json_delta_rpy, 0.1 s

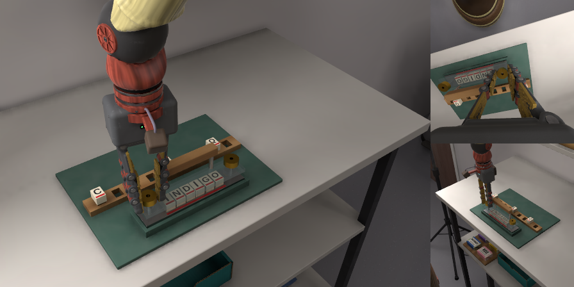R 550 154 77, 0 0 -100, 13 99 0, 27. Camera 69 340 597, 65 -42 -64, -52 -86 3

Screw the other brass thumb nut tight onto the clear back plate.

{"arm": {"position": {"x": 0.2, "y": -0.3, "z": -0.7}, "rotation": {"roll": 0.3, "pitch": 0.2, "yaw": -9.9}, "grip": 0.18}}
